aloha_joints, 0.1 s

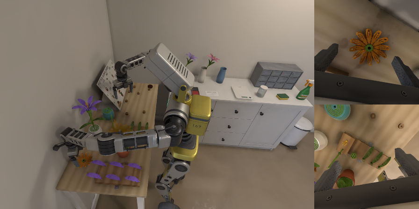R joints 110 33 -96 97 -73 93 -81, 440 -120 282, 0 0 -100, -58 -81 0, 110. L joints 91 28 -118 48 -70 71 -140, 587 291 79, -1 0 -100, 41 -91 0, 110. Torso joints 468. Base. Camera 25 753 1031, 15 -73 -66, -97 -23 4
[1.589, 0.496, -2.064, 0.839, -1.215, 1.236, -2.445, 1.00, 1.920, 0.581, -1.673, 1.699, -1.272, 1.625, -1.408, 1.00, 0.468, 0.000, 0.000, 0.000]

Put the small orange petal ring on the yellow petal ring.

[1.520, 0.427, -2.046, 0.709, -1.208, 1.218, -2.511, 1.00, 1.921, 0.579, -1.674, 1.698, -1.273, 1.626, -1.406, 1.00, 0.468, 0.000, 0.000, 0.000]
